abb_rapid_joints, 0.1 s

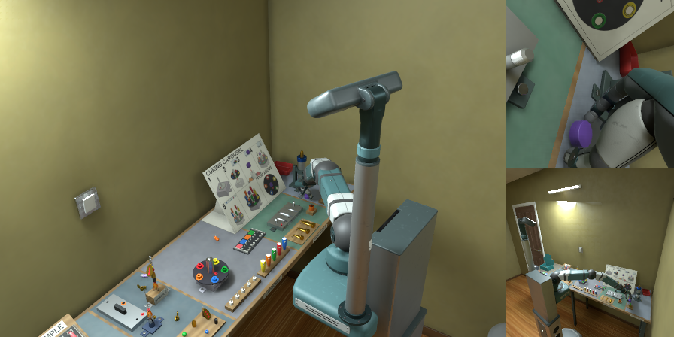R joints 46 84 44 9 -38, 597 -565 16, -12 -41 -91, 96 -28 0, 23, tips 15 20 124, 15 73 125, 6 43 74. Torso joints 718. Base. Camera -490 1045 1317, 57 -65 -51, -77 -64 -4
MoveAbsJ [45.8,84.1,43.7,8.7,-38.0], vmax, fine, tool0;
g_MoveTo 22.7;
Set_thumb [15.5,20.4,124.2];
Set_index [15.2,72.9,125.2];
Set_middle [6.4,43.2,74.4];
Set_torso [717.7];
Set_base [0.0,0.0,0.0];

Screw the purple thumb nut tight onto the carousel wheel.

MoveAbsJ [45.9,84.1,43.6,8.7,-38.1], vmax, fine, tool0;
g_MoveTo 16.8;
Set_thumb [15.5,24.4,124.2];
Set_index [15.2,68.9,125.2];
Set_middle [6.4,43.1,74.5];
